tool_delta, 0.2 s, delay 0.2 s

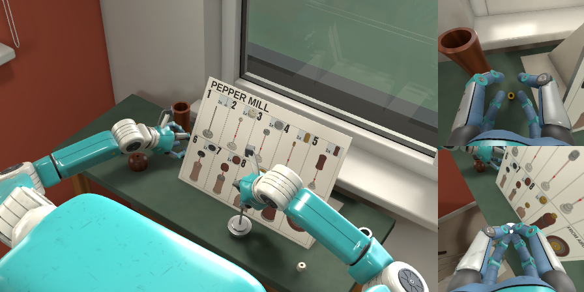R 63 936 897, -26 72 64, 85 49 -20, 1, tips 0 -9 123, 9 0 123, 0 6 122, -6 0 122. L -104 1064 1222, 61 56 56, 77 -58 -26, 34, tips 0 24 123, 24 0 123, 0 -24 123, -24 0 123. Camera 1121, 0 66 75, 100 0 0

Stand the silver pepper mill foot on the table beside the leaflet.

R497498504501499499499t500513492i481500487m500488493r509500495 L500500500500500500501t500500500i500500500m500500500r500500500
